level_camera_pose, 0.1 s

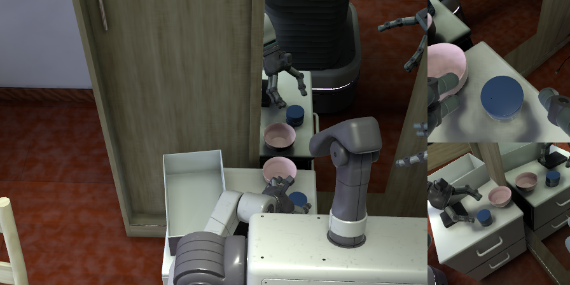R 456 1408 1117, -76 55 34, 50 17 85, 126, tips 0 -75 146, 12 74 147, -12 74 147. L 176 1634 1127, 47 63 61, 71 14 -69, 76, tips 0 47 145, 12 -46 146, -12 -46 146. Camera 1724, -2 78 63, 100 3 0
R614852529424555534550517585126t500500500i500500500m500500500 L544908532547563561571514431076t500500500i500500500m500500500

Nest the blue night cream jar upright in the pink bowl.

L544910532
